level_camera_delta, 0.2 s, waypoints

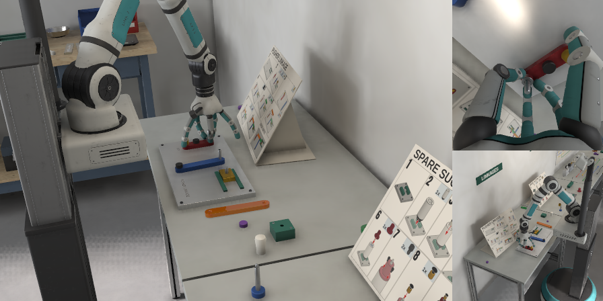R -108 759 1741, 0 100 1, -23 -1 97, 23, tips 0 -19 146, 89 -29 145, 11 15 146, -12 16 146, -90 -29 145. Base. Camera 803, -3 42 91, 100 7 0

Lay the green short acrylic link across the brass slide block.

R499495500500500500507t500497500i515495491m502502500r499502500l484495491
